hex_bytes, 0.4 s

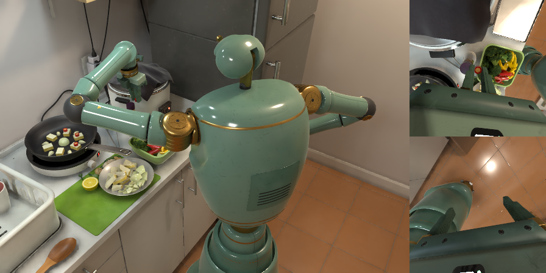R 391 1158 1252, 0 100 0, 91 0 41, 110. L -260 787 1251, 8 99 12, 83 0 -56, 15. Base. Camera 1869, 1 61 79, 100 -1 0

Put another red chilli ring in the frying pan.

80080080080080080000044154E781800800800E2A800800800
